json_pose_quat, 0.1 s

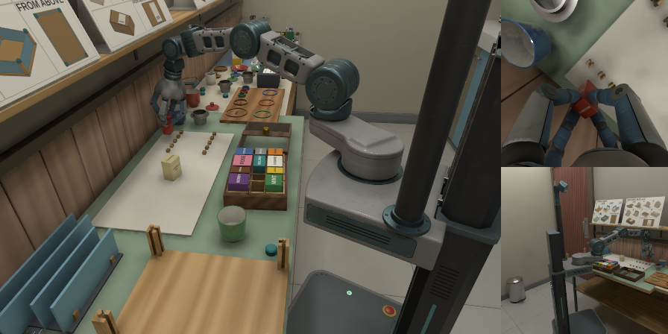R 807 -42 91, 26 10 -96, -39 92 -1, 30, tips 0 -24 157, 23 0 157, 0 25 157, -22 0 156. Base. Camera -86 760 600, 47 -70 -54, -84 -54 -2
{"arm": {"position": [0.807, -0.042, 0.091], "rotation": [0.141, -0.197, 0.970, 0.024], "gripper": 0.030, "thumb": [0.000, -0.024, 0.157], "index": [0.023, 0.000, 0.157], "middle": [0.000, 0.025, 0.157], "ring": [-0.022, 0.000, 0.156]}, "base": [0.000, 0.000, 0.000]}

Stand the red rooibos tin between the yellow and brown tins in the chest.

{"arm": {"position": [0.763, -0.032, 0.108], "rotation": [0.126, -0.133, 0.983, 0.015], "gripper": 0.015, "thumb": [0.000, -0.017, 0.154], "index": [0.013, 0.000, 0.152], "middle": [0.000, 0.013, 0.151], "ring": [-0.014, 0.000, 0.152]}}
